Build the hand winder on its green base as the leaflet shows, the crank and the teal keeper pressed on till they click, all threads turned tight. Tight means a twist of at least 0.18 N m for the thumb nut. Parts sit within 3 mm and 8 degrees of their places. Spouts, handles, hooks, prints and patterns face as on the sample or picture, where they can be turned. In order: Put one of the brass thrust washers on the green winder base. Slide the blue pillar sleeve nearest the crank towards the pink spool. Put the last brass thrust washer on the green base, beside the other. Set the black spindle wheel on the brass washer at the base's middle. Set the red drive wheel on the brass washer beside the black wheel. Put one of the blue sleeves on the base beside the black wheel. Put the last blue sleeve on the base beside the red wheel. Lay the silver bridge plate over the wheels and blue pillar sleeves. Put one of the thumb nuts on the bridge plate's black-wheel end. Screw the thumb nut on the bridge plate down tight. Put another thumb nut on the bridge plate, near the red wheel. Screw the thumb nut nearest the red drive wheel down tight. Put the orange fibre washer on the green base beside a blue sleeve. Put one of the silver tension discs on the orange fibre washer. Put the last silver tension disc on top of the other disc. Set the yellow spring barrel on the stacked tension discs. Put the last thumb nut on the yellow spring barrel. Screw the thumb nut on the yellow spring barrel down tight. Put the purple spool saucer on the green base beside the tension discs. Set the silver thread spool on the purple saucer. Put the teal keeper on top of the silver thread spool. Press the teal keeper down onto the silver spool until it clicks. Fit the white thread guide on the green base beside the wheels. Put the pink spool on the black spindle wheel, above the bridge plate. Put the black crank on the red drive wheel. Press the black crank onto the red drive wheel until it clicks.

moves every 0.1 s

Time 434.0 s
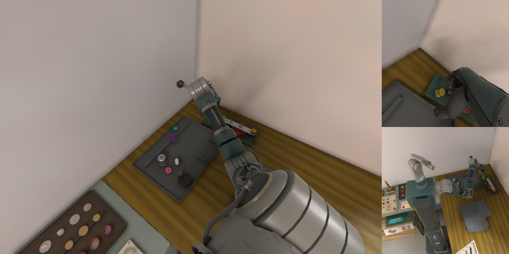C548 R513644399501600500552499586047t515505623i515590626m506544574r490540566l479539559e537623307 E454548

R471499482500480500500t501511484i500490485
R471500482500481500500t500506493i500491489e507504493
R471499482500481500500t499503498i500498498m500500498r500500498l500500499
R471499481500481500500t500501497i500500496m499500500r499500500l500500501
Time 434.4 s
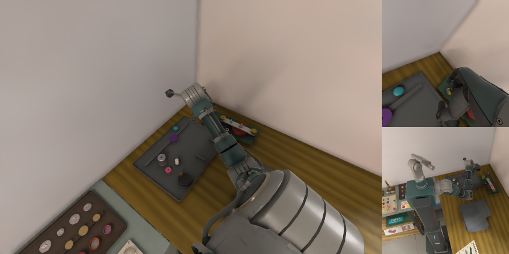C548 R502644392501600500529500596032t516515610i515580613m506544574r490540566l479539559e539625303 E454548

R471500481500481501500t500500499i500500499m499500500r499500500l500500501
R471501482500481501500t500500499i500498498m500500498r500500499l500501499
R471502482500481500500t500500499i501499496m501500500r501500500l501500500
R471504482500480500500t500502499i500498499m501500500l500500499
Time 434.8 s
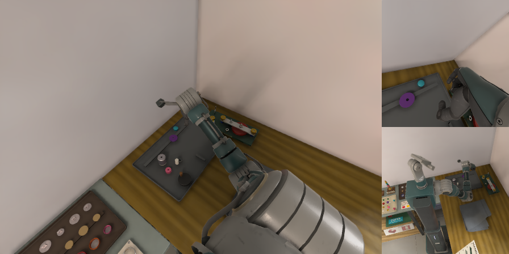C548 R489645384500600500498500600031t515516609i515579612m506544573r490540565l479539559e540626301 E454548

R473506482500481500500t500500498i500500497m500500502r500500501l500500501
R475508483500483500500t500501499i500499500m500500501
R478510486500486500500t500501499m500500498r500500498l500500499
R482511489500489501500t500499500i500500498m500500501r500500501l501500500
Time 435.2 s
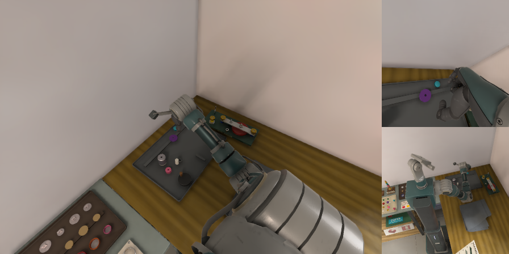C548 R479648379501600500475500597029t516517607i516578609m506544574r490540566l478539559e541627300 E454548

R488513492500492501500m500500501r500500501
R493515494500494500500m500500501r500500501
R496520496
R498526498
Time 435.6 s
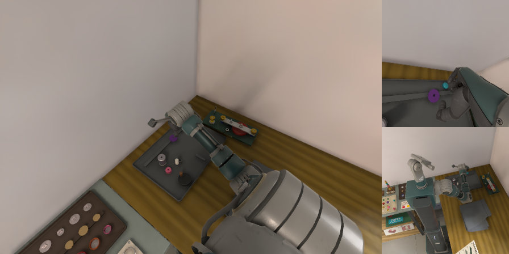C548 R474655376500600500465500593030t516516607i516578607m506544574r490540566l479539559e541628298 E454548

R499528499
R500523499
R500515499
R501507499
